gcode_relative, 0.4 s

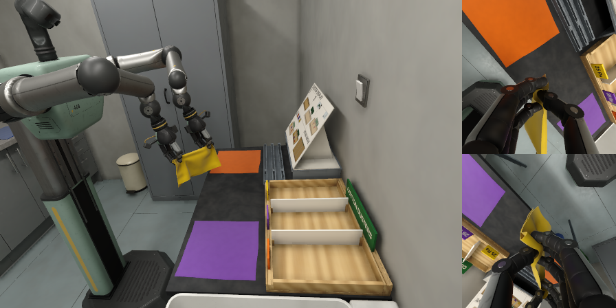R 470 -16 196, 27 0 -96, -75 62 -21, 0, tips 0 -7 144, 23 -4 144, 0 9 149, -23 -3 145. L 571 110 192, 33 1 -94, 74 -63 25, 0, tips 0 6 145, 23 4 144, 0 -10 149, -23 3 144. Base. Camera 848 -936 682, -15 88 -45, 99 11 -11

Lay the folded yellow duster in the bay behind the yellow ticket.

T1 G91 G1 X-10.5 Y40.2 Z28.4 A3.2 B4.2 C-14.8 S0.0
T2 G91 G1 X17.9 Y8.2 Z28.7 A4.1 B3.8 C-14.5 S0.5
